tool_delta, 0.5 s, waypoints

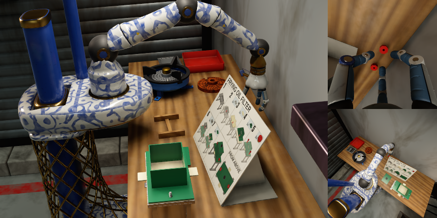R 328 847 1515, -1 100 1, 100 1 5, 44, tips 0 -30 146, 26 15 146, -26 15 147. Base. Camera 939, -3 49 87, 100 6 0

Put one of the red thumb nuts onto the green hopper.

R498507567500499478501t500500500i500500500m500501499
